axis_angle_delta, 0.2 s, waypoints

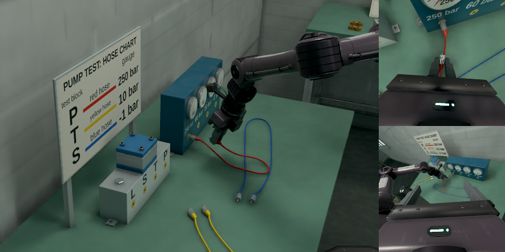R 361 -59 513, 44 75 -50, 66 -64 -38, 110. L 530 316 79, 37 -10 -92, -24 -97 0, 14. Base. Camera -76 1661 887, 41 -79 -46, -88 -48 4

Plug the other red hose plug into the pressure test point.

right position: 0.0 0.0 0.0; rotation: -0.40 0.82 -0.40 0.1
left position: -0.5 5.3 0.0; rotation: 0.09 -0.01 1.00 7.6; gripper: 0.0
base: 0.0 0.0 0.0
